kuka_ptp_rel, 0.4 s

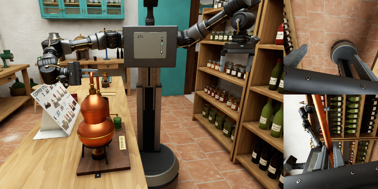R joints 76 65 -93 92 -6 73 -34, 489 -274 369, -18 98 0, 19 3 -98, 13. L joints -43 137 44 104 -72 29 142, 498 389 388, 0 0 -100, 0 -100 0, 110. Torso joints 787. Base. Camera 1314 -31 542, -95 -2 -33, -2 100 -1

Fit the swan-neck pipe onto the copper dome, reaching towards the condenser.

R: PTP_REL {A1 -0.73, A2 -0.52, A3 -0.68, A4 -0.91, A5 0.21, A6 0.34, A7 -1.19}
R: GRIP(0.0)
